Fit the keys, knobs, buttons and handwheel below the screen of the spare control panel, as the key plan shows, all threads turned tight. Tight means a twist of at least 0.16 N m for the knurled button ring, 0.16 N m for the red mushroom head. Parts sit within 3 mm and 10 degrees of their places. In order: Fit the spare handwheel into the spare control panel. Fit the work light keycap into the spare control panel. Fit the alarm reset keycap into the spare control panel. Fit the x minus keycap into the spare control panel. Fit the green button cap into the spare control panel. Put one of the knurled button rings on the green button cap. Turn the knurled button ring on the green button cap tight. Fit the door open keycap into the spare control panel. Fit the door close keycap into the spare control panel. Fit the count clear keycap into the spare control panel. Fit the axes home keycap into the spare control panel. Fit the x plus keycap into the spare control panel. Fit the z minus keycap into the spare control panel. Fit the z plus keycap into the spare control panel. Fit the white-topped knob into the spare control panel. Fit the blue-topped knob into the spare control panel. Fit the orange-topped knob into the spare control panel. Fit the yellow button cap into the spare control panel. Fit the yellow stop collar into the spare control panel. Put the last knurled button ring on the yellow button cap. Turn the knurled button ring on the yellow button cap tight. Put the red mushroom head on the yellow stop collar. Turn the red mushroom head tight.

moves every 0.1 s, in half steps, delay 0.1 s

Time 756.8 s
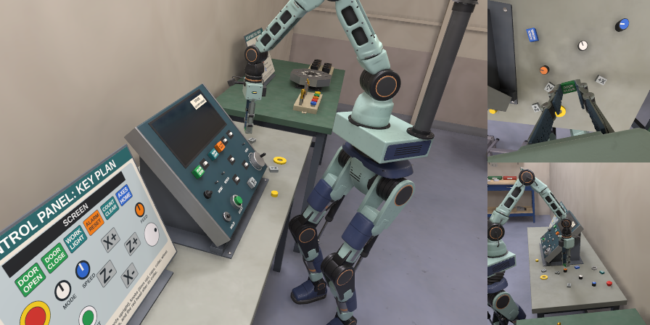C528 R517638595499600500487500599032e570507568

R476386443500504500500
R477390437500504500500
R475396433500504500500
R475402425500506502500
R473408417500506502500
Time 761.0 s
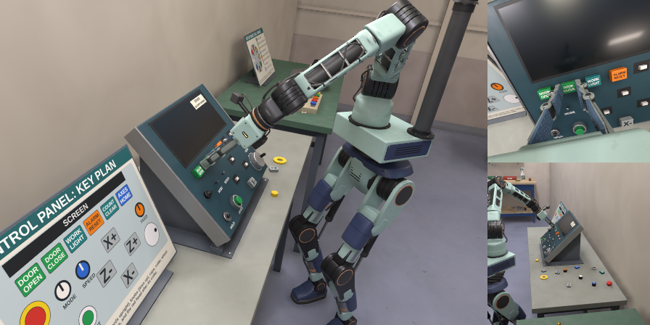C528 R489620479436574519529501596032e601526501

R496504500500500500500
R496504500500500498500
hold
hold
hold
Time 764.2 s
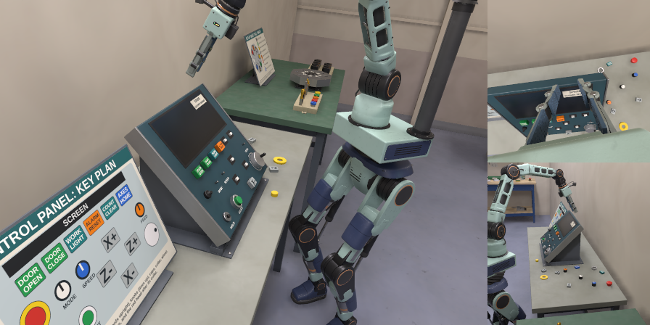C528 R469570533457590512516495599045e587502542

R442544602499492486500
R450558596499492486500
R458570592499492486500
R464580589498492488500
R470586587498494490500
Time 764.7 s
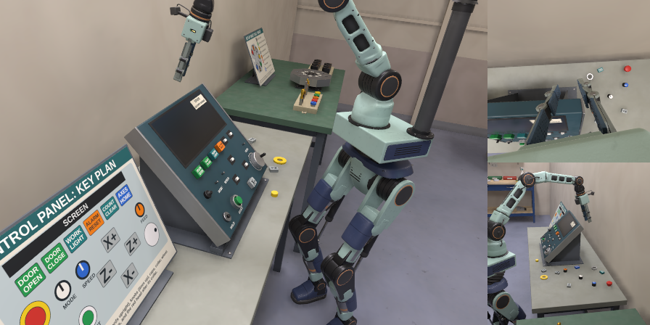C528 R455585560471595508507494600045e565513552

R477588583496494492500
R483590579496494492500
R489592580498494490500
R491596578498494490500
R497598578498496492500
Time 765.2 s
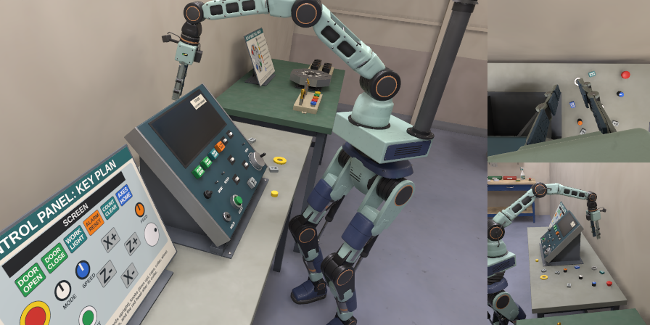C528 R450610582480598504501496600045e551527564

R503598578498496492500
R507598574498494492500
R511598571498494492500
R513592563498496492500
R516586553498496492500
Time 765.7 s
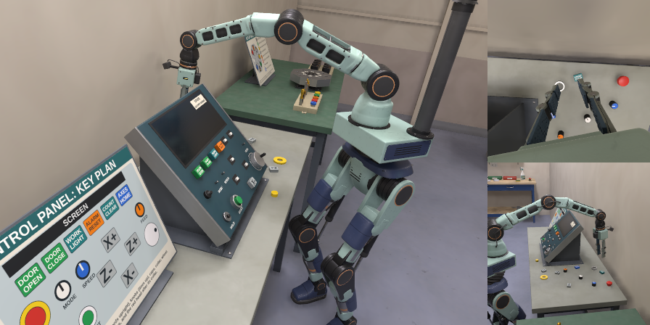C528 R451637602489599501496498600045e542543577

R511572532498496496500
R503558514
R498536502500498500500
R498516500
hold
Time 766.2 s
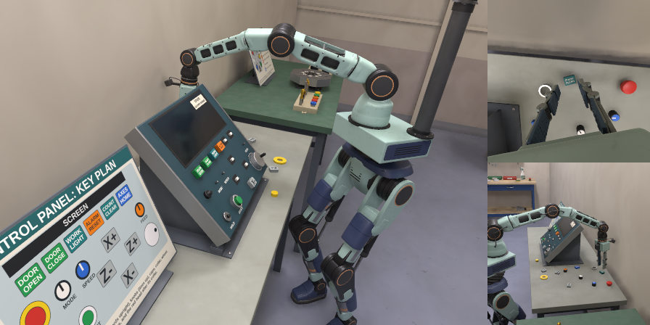C528 R453653608492600500493500600045e538556584

hold
hold
hold
R498510500500502500500
R498520502
R496532504
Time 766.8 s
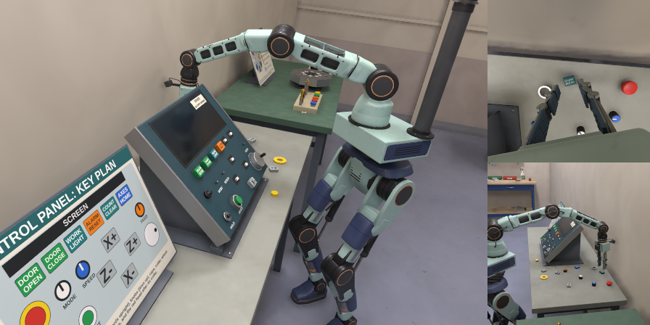C528 R452655609492600500494500600045e537557584

R496536504
R496536502
R496530502
R498522500
R500512500500500502477
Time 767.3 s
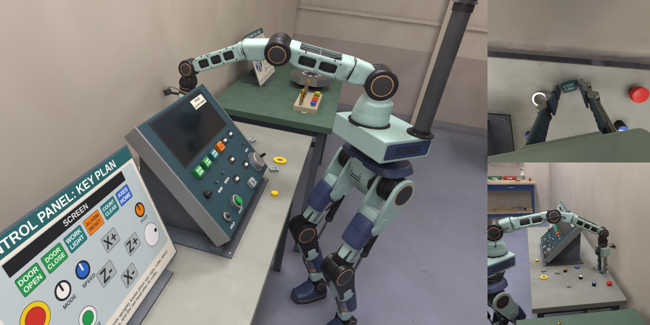C528 R451663609492600500494500600045e536564585

hold
R500500500
hold
hold
hold
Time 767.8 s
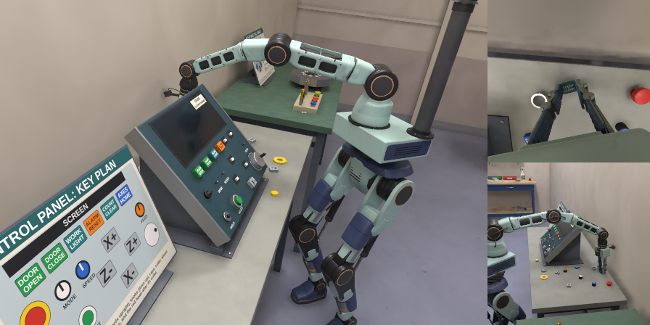C528 R451664609491600500494500600032e536564585

hold
hold
R502480500
R502458496500502500500e502472488
R497434478
R490420458500504500500
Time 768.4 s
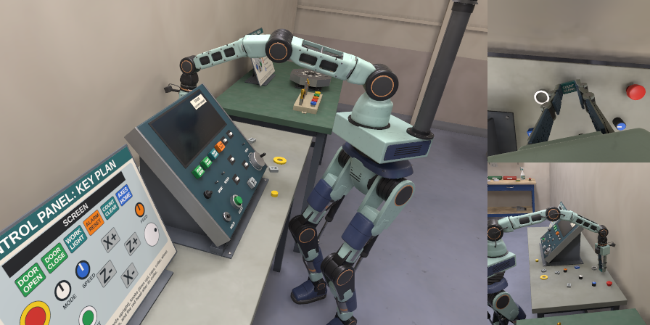C528 R452658609491600500495500600032e537560584

R486406445500504502500
R488400439500504502500
R491396438500504502500
R493394434500504502500
R499394436502504504500
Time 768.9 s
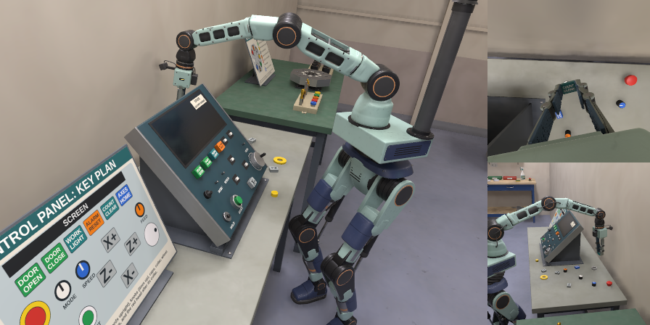C528 R449631593489599500498500600032e540546575

R503394438502504504500
R507392436500504504500
R509394436500504506500
R515396435502504506500
R523400435502506506500
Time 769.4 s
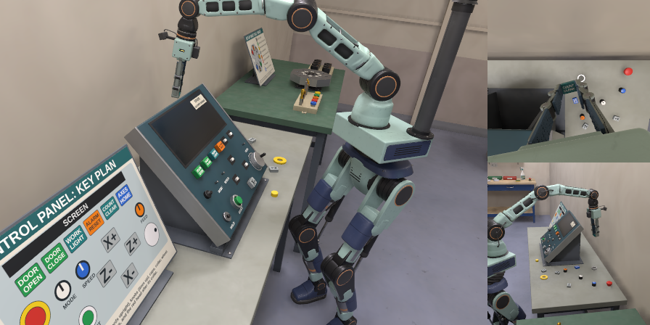C528 R450602575483599502502499600032e548531565

R529402433502506510500
R535404427502506512500
R543414422504508512500
R547430416503508514500
R556446406503508518500e594438450
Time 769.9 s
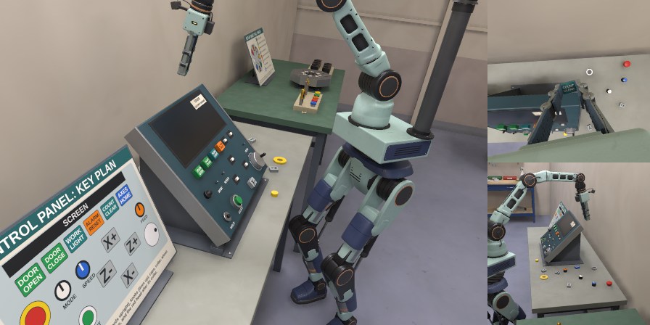C528 R460577556473596505509497600032e564514554

R562464400505510520500
R564490397505510520500
R562514400505508520500
R562536404503508522500
R564550413503508522500
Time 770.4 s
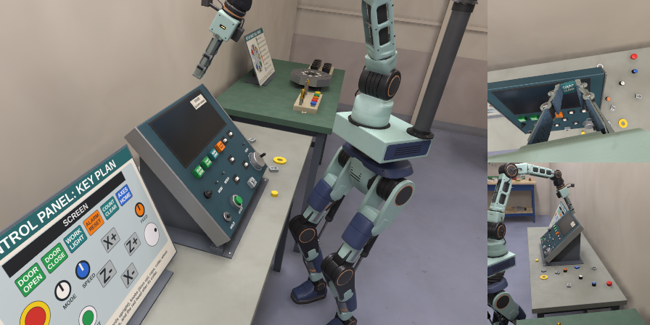C528 R477573529455588512518496598032e590500543

R565568425503506522500
R568578441503506522500
R572588461501506520500
R573594479501506520500
R568594501501506518500
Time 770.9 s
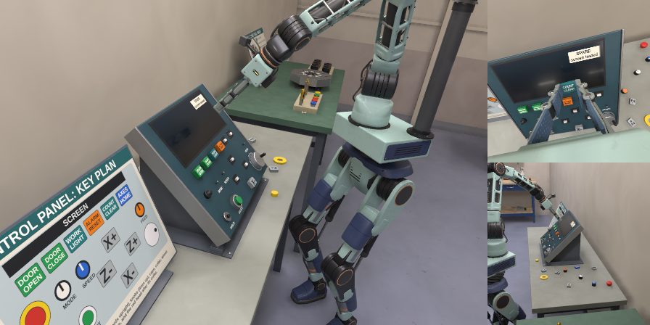C528 R496594513438577517525498597032e607498534

R559586514501506516500
R541572524501506514500
R521556525502504512500
R497540520502502508500
R479530513
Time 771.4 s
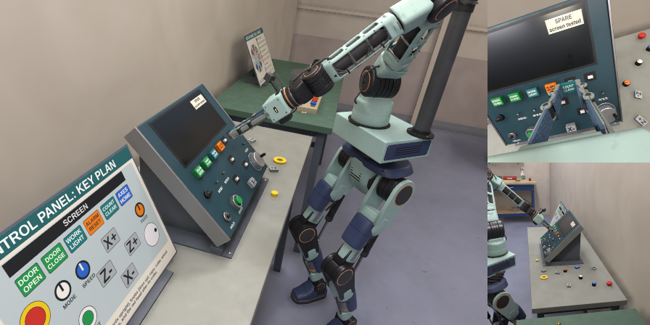C528 R507614517429567521528500596032e622509513

R482518507
hold
hold
hold
hold
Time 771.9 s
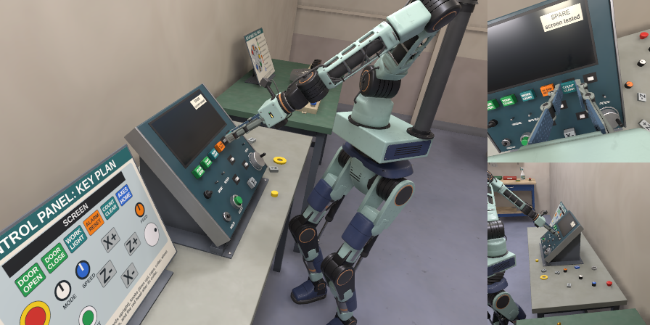C528 R504617519428567521529500596032e621514507

hold
R498502500500500502500
R496504502500498506500
R496506502
R494506502
R492508504
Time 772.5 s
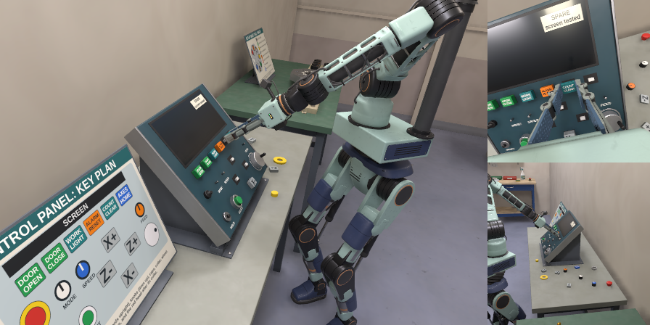C528 R503618519427565520528501596032e623518504

R492510502
R494508500
R494508502
R492508504
R490510502
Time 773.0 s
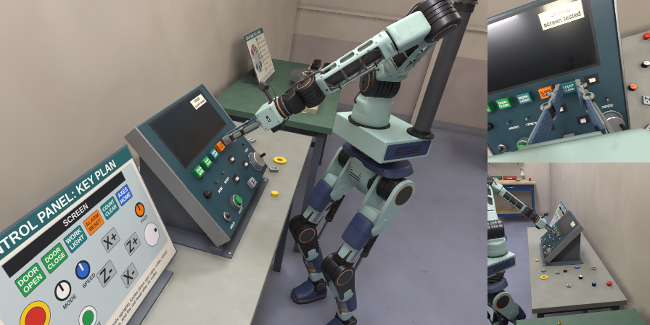C528 R501620519427565521528501596032e621520502

R490510502
R488512502
R486516503
R496504500
hold
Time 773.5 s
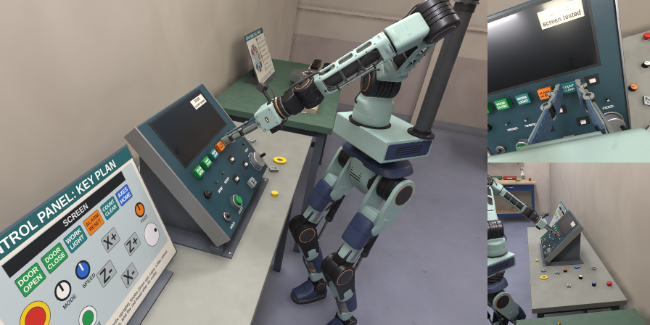C528 R501621520427565521528501596032e620521501

hold
R496504500
hold
hold
R500500498
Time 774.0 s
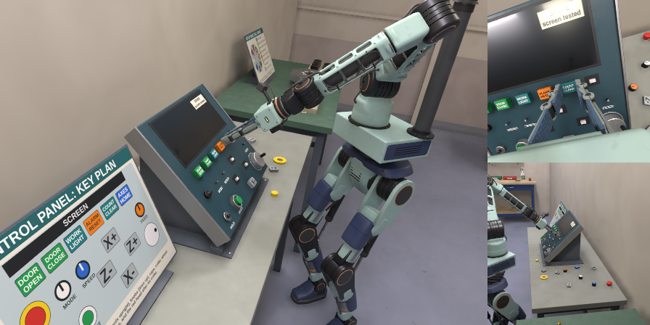C528 R501621520427565521528501596032e620521501

R502498498
R502496498
hold
hold
R500500500500500500500
hold
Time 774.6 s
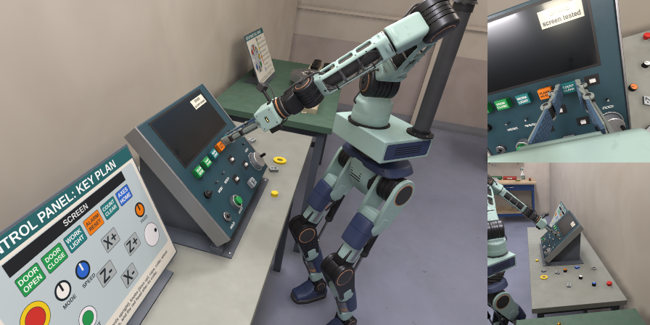C528 R501621520427565521528501596032e621520501

hold
hold
R502500500500500500510
hold
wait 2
R504494498
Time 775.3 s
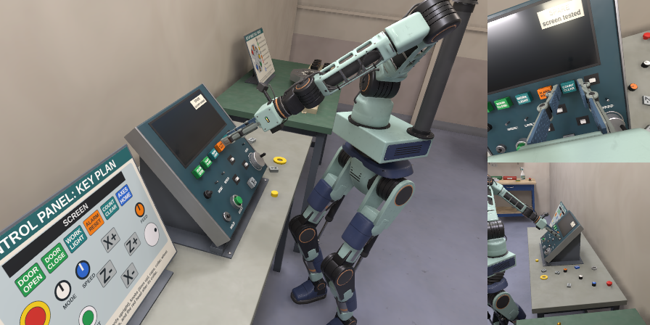C528 R501621520427565521528501596042e621520501

R518482493
R525474487496500496500
R515470481487500487500
R493464478479502481503
R469452479473504475500e414416637
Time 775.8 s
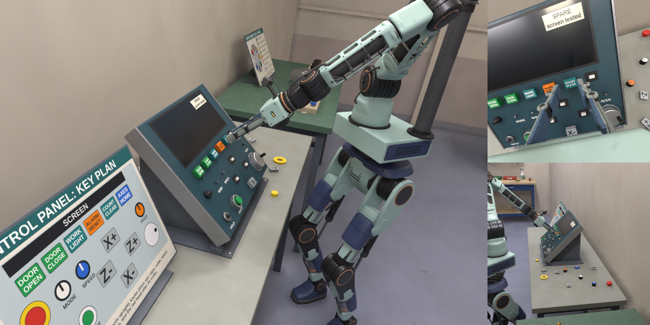C528 R505615516431570517528505596042e617506518

R457444478471504473500e415442629
R452438488469506471500e427462611
R456434508467508469500e442478588
R461432528465510467500e451488572
R472436557463514464500e457494564
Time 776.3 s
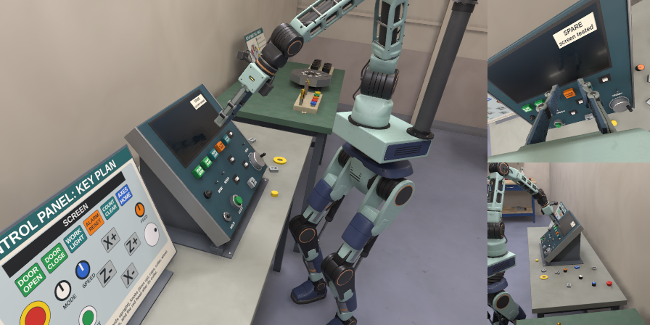C528 R495600514450586501537520591045e601497541

R485440583464516462500
R502446602468520463500
R517458611471522465500
R531476613477524469500
R537488616481526471500
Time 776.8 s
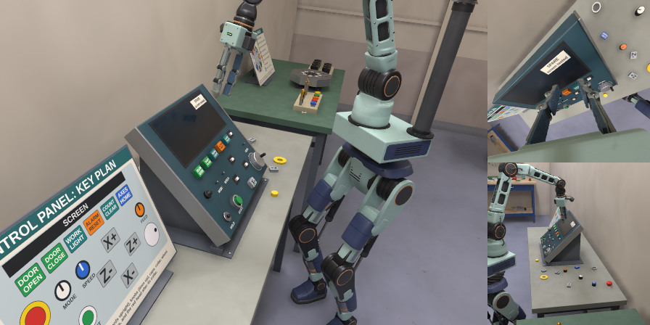C528 R492584536479595479559530575045e592496556

R541504618485530469500
R541522614487532469500
R532546595489534472500
R521566579493536476500
R502590558497534478500
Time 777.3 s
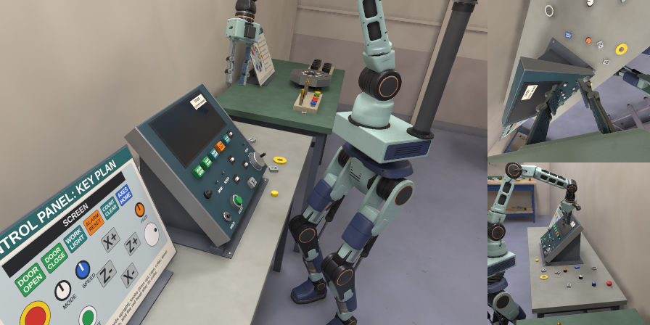C528 R503589568497594467586520548045e583499565

R484606541499532482500
R467616529501528486500
R459614522500524490500
R455612518500522492500
R451610516502520494500e426572501
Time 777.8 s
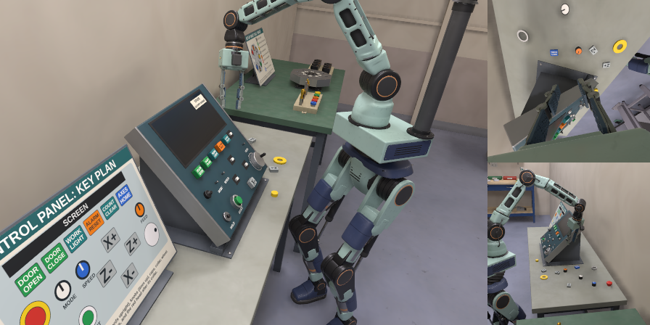C528 R497615576502594465597507525045e566510566

R449608516502518496500e430578501
R451602514502516496500
R459592512502516496500
R470578505502514498500
R484560495
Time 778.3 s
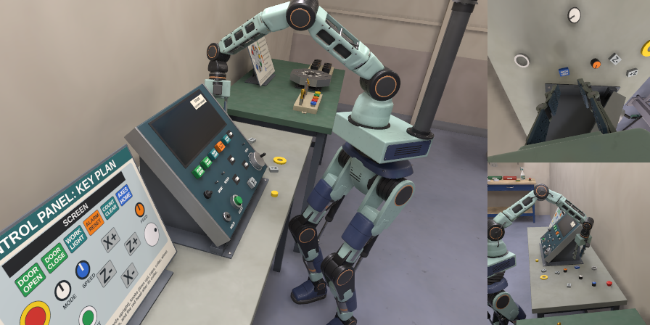C528 R484645581503594466600500507045e546534568

R494542490500504502500
R498522492
hold
hold
hold
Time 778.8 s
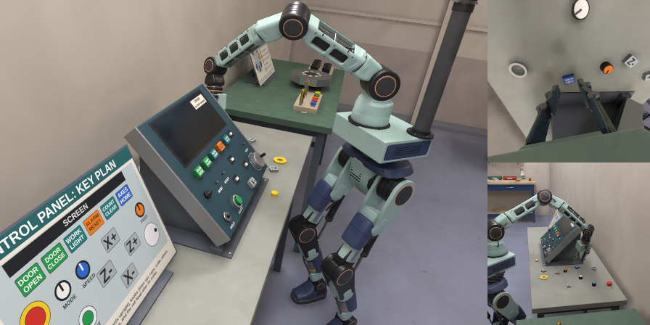C528 R483653579502594465600500505045e544537569

hold
R500508498
R502518494
R502528490
R502532490502500500500
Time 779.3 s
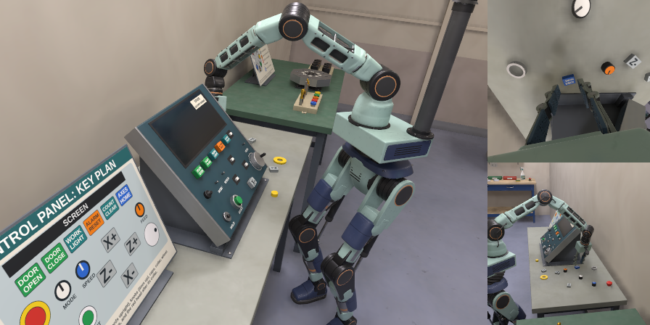C528 R483657578501594465600500505045e543539568

R502532490
R502526490
R500518494
R500510496500500500477
hold
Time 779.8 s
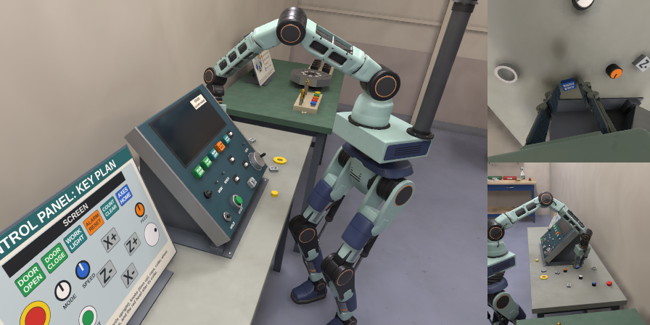C528 R483663576501594466600500505043e542542567

hold
R500500500
hold
hold
hold
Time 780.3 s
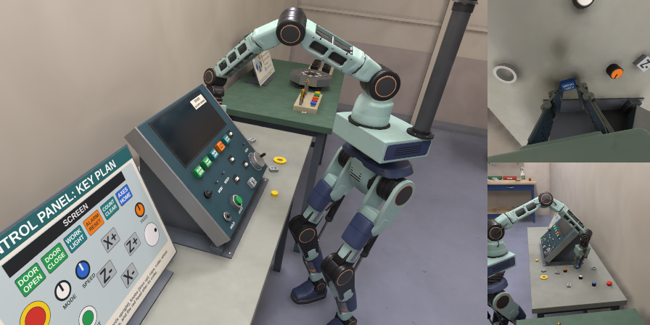C528 R483663576501594466600500505031e542542567

hold
R500480506500496502500
R500456512500488504500
R504424512500470510500
R510404506499450516500
R518388505499440520500
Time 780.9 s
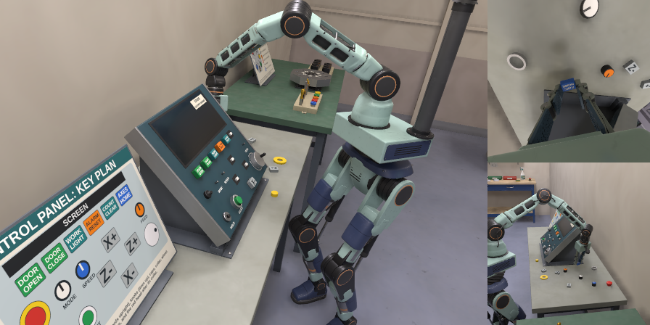C528 R484648578501594466596508526031e547532569

R526382505499438520500
R530376505497438522500e560426504
R532376505497434522500
R532378501499430524500
R532378497501426526500
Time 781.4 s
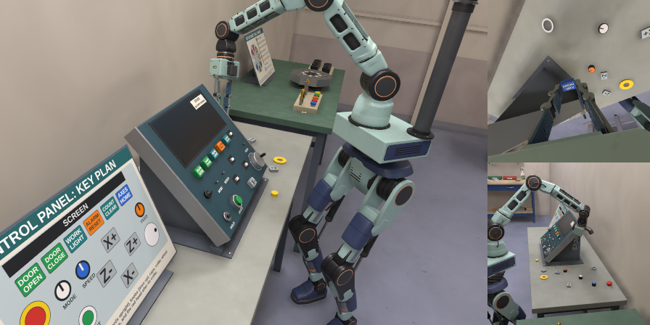C528 R491618579500594466565526571031e561515570

R529378485503420530500
R521382473503416532500
R510390454505410534500
R498404440507410536500
R485420421510410538500
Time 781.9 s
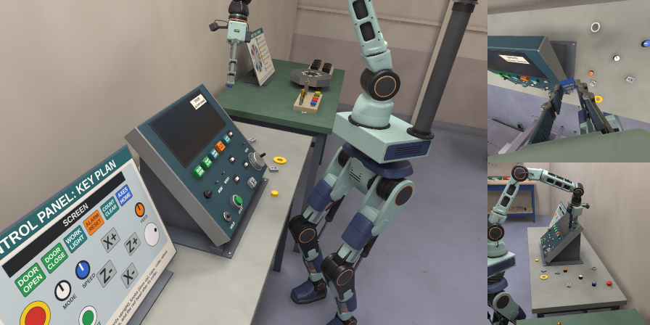C528 R497587572496595469486531594031e580500571

R476434409512412541500
R466450395516414541500
R461464388520416543500
R459480382526418543500
R459492378530420543500
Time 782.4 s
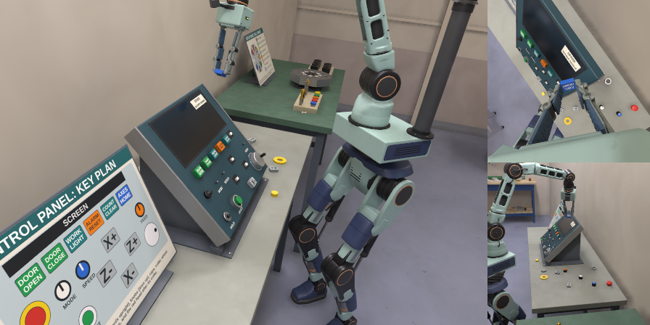C528 R489572545482595476415498553031e588496566

R463508380534422543500
R470522391538426544500
R482536405544430544500
R497546424548438542500
R514558449550444538500
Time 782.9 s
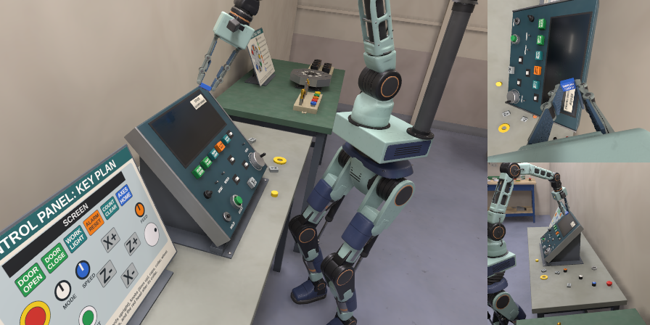C528 R482579514454589492416454472031e592496555

R529564471551450536500
R542566494549460530500
R552564512545468526500
R555564522543472524500
R563566537545474522500
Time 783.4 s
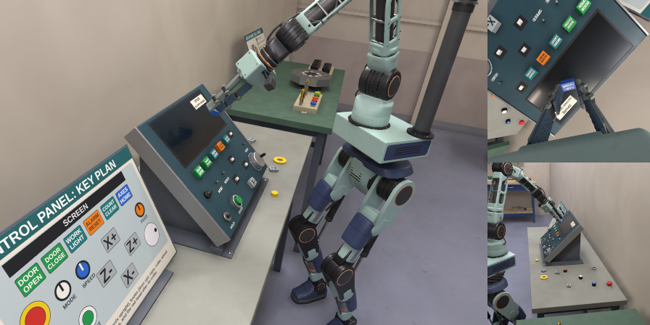C528 R491594512433574505446456428031e599495548

R568566547547478520500
R570564557549482520500
R569562563549484520500
R552550556547486518500e493530428
R534540547543490518500e487540417
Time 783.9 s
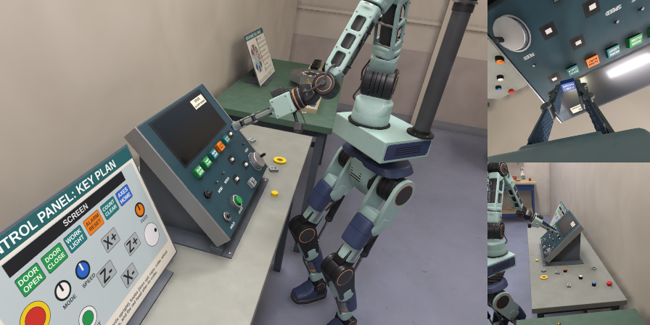C528 R510612526418554520468485406031e604497538

R503530532530496511500e481538435
R477524519
R476514509
R490504504
hold
